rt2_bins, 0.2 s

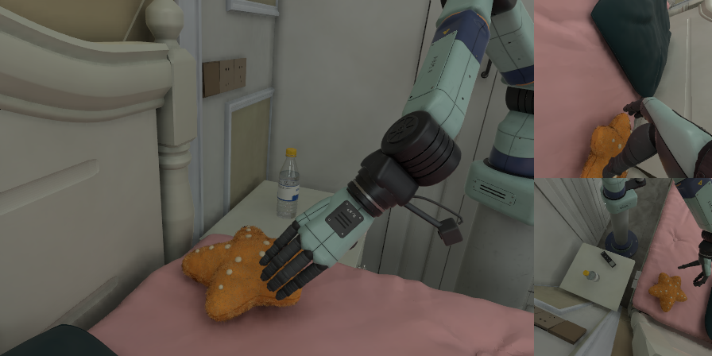R -130 701 212, 59 9 -80, -40 89 -20, 96, tips 15 -12 123, 21 106 124, 4 106 125, -13 107 122, -28 104 102. Camera -541 962 543, 84 -39 -37, -40 -91 5

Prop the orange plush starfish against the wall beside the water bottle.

0 128 130 124 128 128 128 0 128 128 128 128 128 128 128 128 128 128 128 128 128 128 128
